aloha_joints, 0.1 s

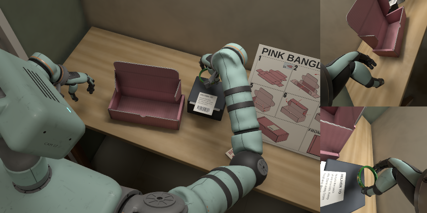R joints 58 37 -23 84 82 -90 5, 633 -172 899, 15 -11 -98, 62 78 0, 58, tips 13 6 104, 18 78 105, 3 76 105. L joints 28 38 -10 135 88 -127 67, 417 191 882, -8 3 -100, -90 43 8, 40, tips 13 -13 104, 18 -66 105, 4 -66 105. Torso joints 201. Base. Camera -44 -327 1743, 49 26 -83, 40 -92 -5
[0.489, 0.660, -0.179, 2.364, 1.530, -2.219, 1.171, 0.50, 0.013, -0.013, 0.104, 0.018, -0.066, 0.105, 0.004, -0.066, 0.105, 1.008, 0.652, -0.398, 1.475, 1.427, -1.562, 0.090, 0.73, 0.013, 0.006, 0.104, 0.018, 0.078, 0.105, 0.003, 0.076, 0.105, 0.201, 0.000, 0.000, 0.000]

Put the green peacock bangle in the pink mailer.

[0.489, 0.660, -0.180, 2.364, 1.529, -2.220, 1.171, 0.50, 0.012, -0.013, 0.104, 0.018, -0.065, 0.105, 0.004, -0.066, 0.105, 0.881, 0.759, -0.373, 1.714, 1.508, -1.611, 0.174, 0.54, 0.014, 0.020, 0.103, 0.018, 0.068, 0.105, 0.003, 0.073, 0.105, 0.201, 0.000, 0.000, 0.000]
